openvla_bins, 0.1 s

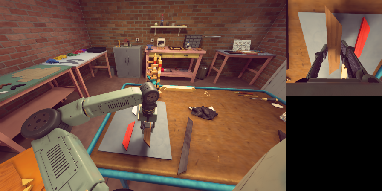R 25 187 536, 0 81 58, -100 -6 8, 36. Base. Head -29 36. Camera 577, 0 -81 -58

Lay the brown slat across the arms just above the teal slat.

128 126 127 128 128 128 1 128 128 128 128 128
